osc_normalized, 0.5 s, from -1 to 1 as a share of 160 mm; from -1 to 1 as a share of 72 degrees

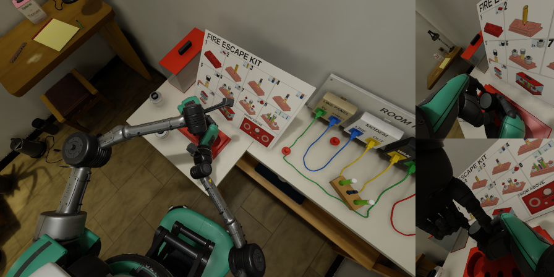R 634 122 88, 49 83 -28, 86 -51 1, 3, tips 18 34 122, 19 56 123, 6 47 62, -10 43 56, -22 42 51. L 625 109 134, 1 0 -100, -66 -75 -1, 33, tips 15 -14 124, 15 -80 126, 6 -44 74, -10 -40 66, -21 -39 59. Base. Camera 401 -132 754, 24 26 -94, 44 -89 -13

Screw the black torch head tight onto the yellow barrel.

[0.000, 0.000, 0.000, 0.000, 0.000, 0.000, 1.00, 0.000, 0.000, 0.000, 0.000, 0.000, 0.000, 0.000, 0.000, 0.000, 0.000, 0.000, 0.000, 0.000, 0.000, 0.000, -0.014, -0.007, 0.000, 0.001, 0.003, -0.017, 0.51, 0.002, -0.050, 0.000, 0.006, 0.019, 0.001, 0.000, 0.000, 0.000, 0.000, 0.000, 0.000, 0.000, 0.000, 0.000, 0.000, 0.000, 0.000]
